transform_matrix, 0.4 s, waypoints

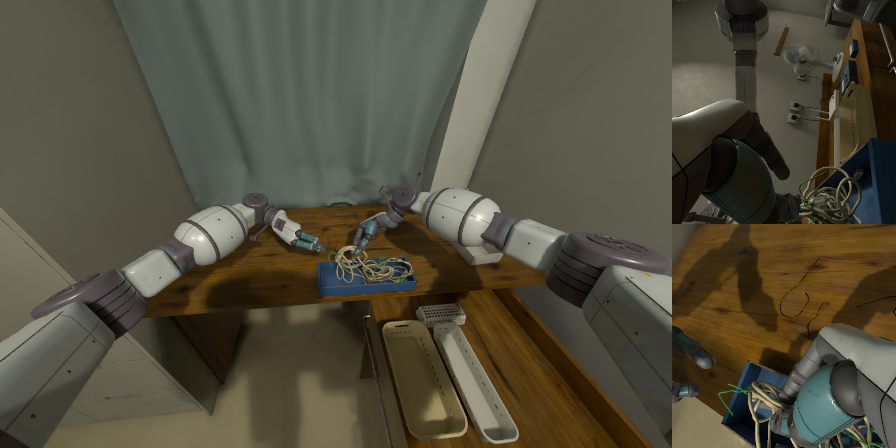R 758 -70 217, -68 52 -52, 72 37 -58, 0, tips 22 46 154, 27 64 155, 9 56 79. L 740 59 255, 9 -81 -58, 83 39 -41, 9, tips 21 -37 153, 24 -79 155, 8 -54 93. Base. Head 0 36. Camera 173 0 751, 81 0 -58, 0 -100 0
right matrix: 0.111 0.724 -0.681 0.758 0.773 0.367 0.517 -0.070 0.624 -0.583 -0.519 0.217; gripper: 0.000; thumb: 0.022 0.046 0.154; index: 0.027 0.064 0.155; middle: 0.009 0.056 0.079
left matrix: -0.556 0.826 0.094 0.740 0.438 0.387 -0.812 0.059 -0.706 -0.411 -0.577 0.255; gripper: 0.009; thumb: 0.021 -0.037 0.153; index: 0.024 -0.079 0.155; middle: 0.008 -0.054 0.093
base: 0.000 0.000 0.000
head: 0.002 0.621

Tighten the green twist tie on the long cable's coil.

right matrix: 0.111 0.725 -0.680 0.758 0.773 0.368 0.517 -0.070 0.625 -0.583 -0.519 0.217; thumb: 0.023 0.062 0.148; index: 0.028 0.049 0.149
left matrix: 0.007 0.996 0.086 0.737 0.587 0.066 -0.807 0.058 -0.810 0.056 -0.584 0.255; thumb: 0.022 -0.037 0.153; index: 0.023 -0.079 0.155; middle: 0.009 -0.054 0.093
base: -0.001 0.000 -0.001
